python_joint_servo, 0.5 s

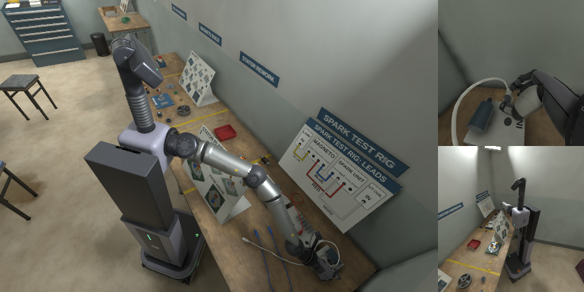R joints 129 94 -79 49 -27 29 129, -94 -817 94, 47 -66 -59, -81 -59 0, 3, tips 16 27 90, 16 48 91, 5 38 53, -8 36 47. Torso joints 834. Base. Camera -432 -428 986, 66 19 -73, 30 -95 3
arm.servo_j([2.259, 1.640, -1.383, 0.848, -0.476, 0.510, 2.250])
arm.gripper.move(0.003)
arm.move_thumb(0.016, 0.027, 0.090)
arm.move_index(0.016, 0.048, 0.091)
arm.move_middle(0.005, 0.038, 0.053)
arm.move_ring(-0.008, 0.036, 0.047)
torso.move(0.834)
base.move(0.000, 0.000, 0.000)

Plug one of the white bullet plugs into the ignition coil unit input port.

arm.servo_j([2.284, 1.597, -1.361, 0.949, -0.380, 0.558, 2.129])
arm.gripper.move(0.000)
arm.move_thumb(0.016, 0.034, 0.088)
arm.move_index(0.017, 0.042, 0.088)
arm.move_ring(-0.008, 0.035, 0.047)
